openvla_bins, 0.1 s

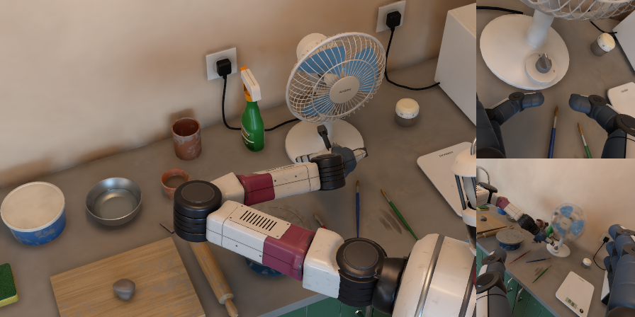R 612 22 1418, -78 -37 49, 54 -81 24, 126, tips 0 -75 145, 23 74 147, 0 74 147, -23 74 147. L 257 -5 1888, 26 -15 96, 92 -27 -29, 28, tips 0 25 129, 23 -102 130, 0 -21 130, -23 -102 130. Camera 1469, -3 -69 -72

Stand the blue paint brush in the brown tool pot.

128 128 128 128 128 128 255 128 128 128 128 128 128 128 128 128 128 128 128 133 134 126 115 123 133 44 128 128 128 128 128 128 128 129 127 128 128 128
